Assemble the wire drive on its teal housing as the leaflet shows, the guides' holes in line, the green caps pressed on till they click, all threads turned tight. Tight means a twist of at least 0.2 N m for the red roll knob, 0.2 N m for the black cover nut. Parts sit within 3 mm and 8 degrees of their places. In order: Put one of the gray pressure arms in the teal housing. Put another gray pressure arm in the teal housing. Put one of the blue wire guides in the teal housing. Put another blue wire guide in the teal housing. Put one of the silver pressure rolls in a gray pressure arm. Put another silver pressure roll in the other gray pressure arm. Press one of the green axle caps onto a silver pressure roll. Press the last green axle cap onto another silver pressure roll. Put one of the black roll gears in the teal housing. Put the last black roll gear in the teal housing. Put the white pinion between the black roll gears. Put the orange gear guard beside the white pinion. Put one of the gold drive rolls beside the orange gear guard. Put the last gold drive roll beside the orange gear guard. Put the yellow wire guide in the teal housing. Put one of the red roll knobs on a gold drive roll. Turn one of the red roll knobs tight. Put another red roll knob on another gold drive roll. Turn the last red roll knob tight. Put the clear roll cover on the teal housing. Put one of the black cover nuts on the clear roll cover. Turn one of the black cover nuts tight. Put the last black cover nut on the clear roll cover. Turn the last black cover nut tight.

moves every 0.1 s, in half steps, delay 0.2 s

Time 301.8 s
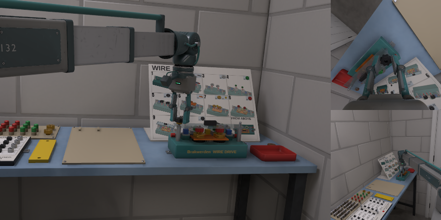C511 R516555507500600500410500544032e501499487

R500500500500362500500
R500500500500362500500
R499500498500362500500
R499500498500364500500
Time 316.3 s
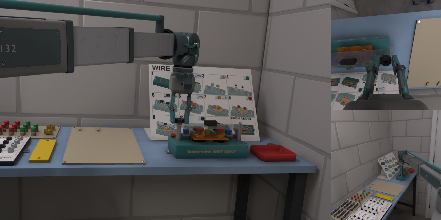C511 R516555507500600500403500475031e501500487

R500500500500362500500
R500500500500362500500
R500500500500362500500
R500500500500362500500
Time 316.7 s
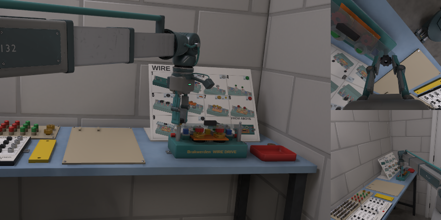C511 R516555507500600500451500413031e501500487

R500500500500362500500
R500500500500370500500
R500500500500408500500
R500500500500452500500
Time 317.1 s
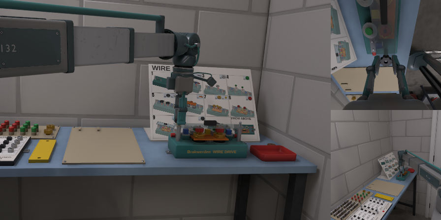C511 R516555507500600500529500404031e501500487

hold
hold
hold
R500500500500516500469
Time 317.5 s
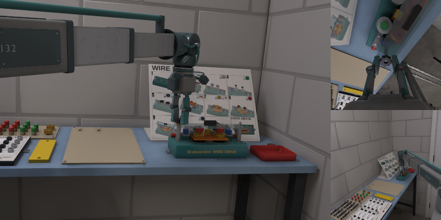C511 R516556507500600500565500424031e501500487

R500500500500536500500
R500500500500572500500
R500500500500604500500
R500500500500626500500
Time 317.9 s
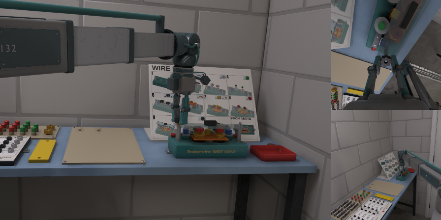C511 R516556507500600500555500417026e501500487

R500500500500636500500
R500500500500638500500
R500500500500638500500
R500500500500636500500
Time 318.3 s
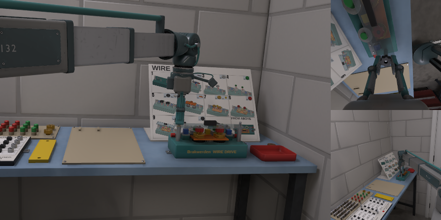C511 R516556507500600500476500403025e501500487

R500500500500636500500
R500500500500638500500
R500500500500638500500
R500500500500638500500
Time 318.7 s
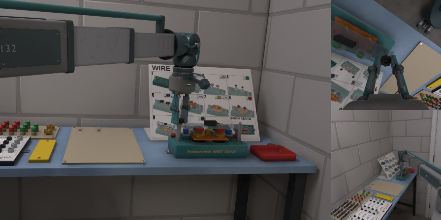C511 R516556507500600500414500450025e501500487

R500500500500638500500
R500500500500638500500
R500500500500638500500
R501500502500636500500
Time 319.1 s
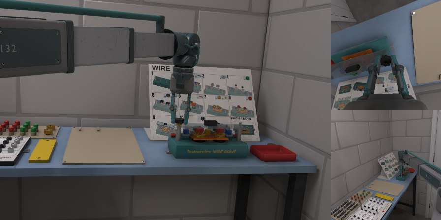C511 R516556507500600500404500528025e501500487

R501500502500636500500
R501500502500638500500
R500500500500638500500
R500500500500638500500
